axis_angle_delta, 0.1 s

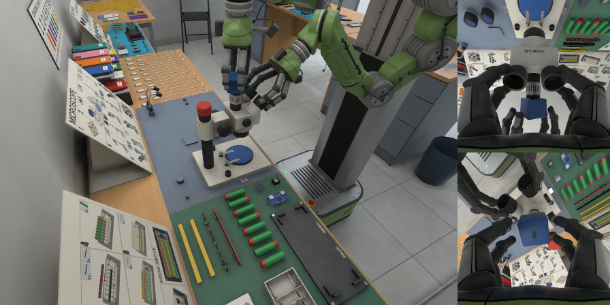R 620 94 316, 0 0 -100, 59 80 0, 68, tips 18 -42 146, 18 41 146, -18 42 147, -18 -41 146. L 555 95 246, 77 -1 -64, 2 100 0, 75, tips 19 46 146, 18 -45 146, -18 -44 146, -18 45 146. Base. Camera 892 616 614, -31 -65 -70, -90 43 0

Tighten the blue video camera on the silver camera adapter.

right position: 0.1 0.0 0.1; rotation: 0.00 0.00 1.00 29.0; gripper: 6.9; thumb: 0.0 0.0 0.0; index: 0.0 0.1 0.0; middle: 0.0 0.0 0.0; ring: 0.0 0.0 0.0
left position: 0.0 0.0 0.0; rotation: 0.16 -0.93 0.32 0.2; gripper: 6.0; thumb: -0.2 -2.5 -0.4; index: 1.1 3.9 -0.9; middle: 1.1 3.8 -1.0; ring: 1.1 -3.9 -0.9
base: 0.0 0.0 0.0
